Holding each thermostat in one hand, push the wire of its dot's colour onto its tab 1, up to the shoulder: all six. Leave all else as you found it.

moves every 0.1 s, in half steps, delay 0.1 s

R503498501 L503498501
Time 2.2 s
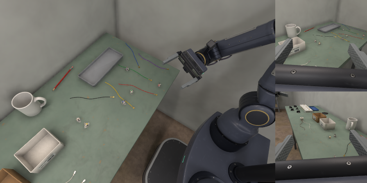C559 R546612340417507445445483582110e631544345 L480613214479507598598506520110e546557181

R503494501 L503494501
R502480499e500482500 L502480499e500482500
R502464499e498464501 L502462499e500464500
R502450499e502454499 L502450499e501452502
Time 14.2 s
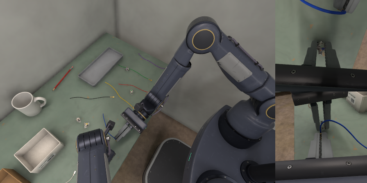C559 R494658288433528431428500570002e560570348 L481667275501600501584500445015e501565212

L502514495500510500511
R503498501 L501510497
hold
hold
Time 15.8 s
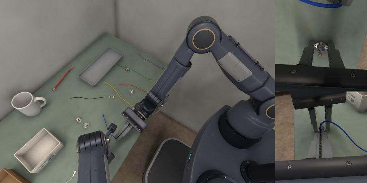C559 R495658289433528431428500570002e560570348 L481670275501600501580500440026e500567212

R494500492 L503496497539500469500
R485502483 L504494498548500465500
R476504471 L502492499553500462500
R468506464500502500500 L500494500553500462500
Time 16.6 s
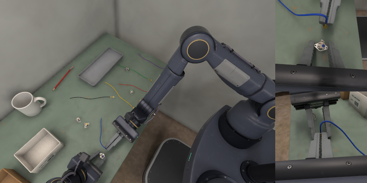C559 R485660279433528431429500570002e554574341 L481668274542571556580500440026e502598184

hold
hold
R503496501 L504496500500500500500
hold
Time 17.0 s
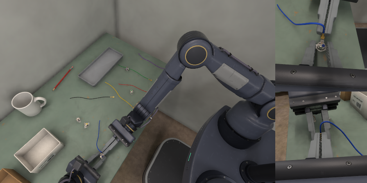C559 R482661276433528432429500570002e553576338 L481668275547563562580500440016e503606183

hold
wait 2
R504500500
R504502500498500501500
R504506500
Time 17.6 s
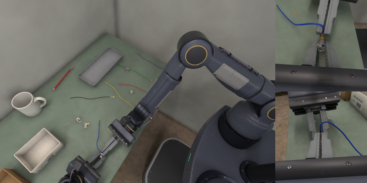C559 R482661276433528432429500570002e553576338 L481668274547563562580500440015e503606183

R503508501
R503508501
R504508500
R504508500
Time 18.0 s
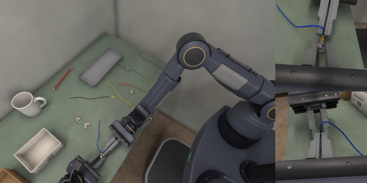C559 R482662276433527431429500570002e553578339 L481668274547563562580500440015e503606183

hold
hold
R503502501
R502500499502500499511
hold
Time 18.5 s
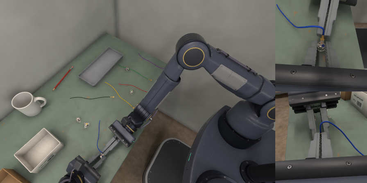C559 R482662276432527431429500570002e553578339 L481668274547563562580500440015e503606183

hold
hold
hold
hold
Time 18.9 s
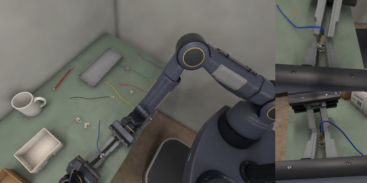C559 R482662276432527431429500570013e553578339 L481668274547563562580500440015e503606183

hold
R502492499
R498488496
R497488495
R498492496
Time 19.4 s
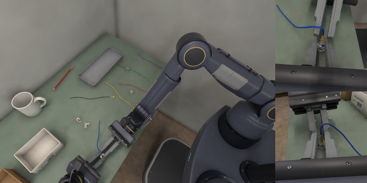C559 R482661275433527431429500570013e553577338 L481668274547563562580500440015e503606183

hold
hold
R501498502500500500487
hold
R503498501
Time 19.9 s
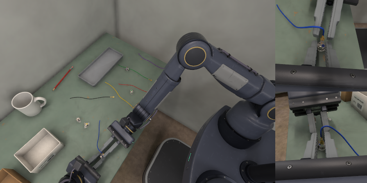C559 R481661275433527431429500570013e553577338 L481668274547563562580500440015e503606183

hold
hold
L502498499
R503500501
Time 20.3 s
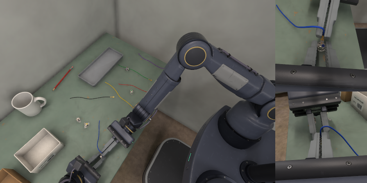C559 R481661275433527431429500570002e553577338 L481668274547563562580500440015e503606183

R504506500498500501500
R505514502497500503500
R508524503
R508532503
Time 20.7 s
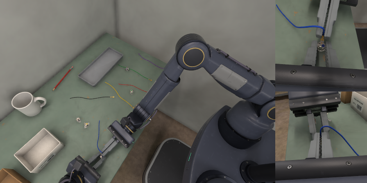C559 R481661275432524431429500570003e552578339 L481668274547563562580500440015e503606183

R510538502
R511542504504500494500
R511540504
R512544503
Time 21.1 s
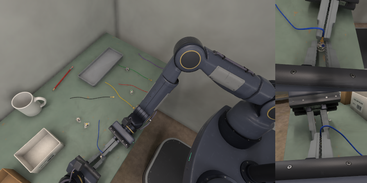C559 R481662275431520430429499570003e552582340 L481668274547563562580500440015e503606183

R512546503
hold
hold
R507528501
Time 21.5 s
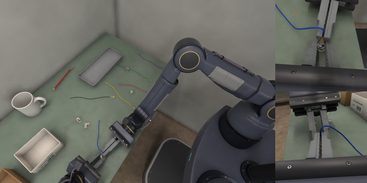C559 R482662275431518430429499570003e551584340 L481668274547563562580500440015e503606183

R504512500
R502500499
R502492499
R503490501
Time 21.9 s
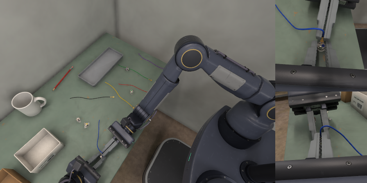C559 R481662275432524431429500570002e552580339 L481668274547562562580500440015e503606183

hold
R504492500
hold
hold
hold
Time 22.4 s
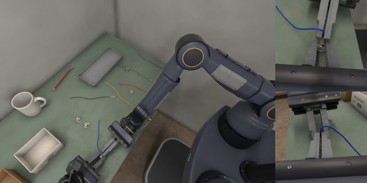C559 R481662275432525431429500570002e552579339 L481667274548562562580500439015e503606183

R503500501
R503504501498500501512 L502504499499500503510
L503504501499500503508
R503500503500500500500 L503500501
hold
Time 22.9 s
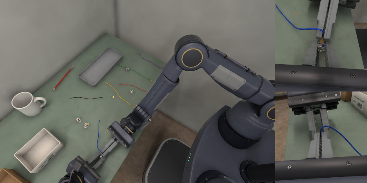C559 R481662275432525431429500570002e552580339 L481668274547563562580500440015e503606183

hold
hold
hold
hold
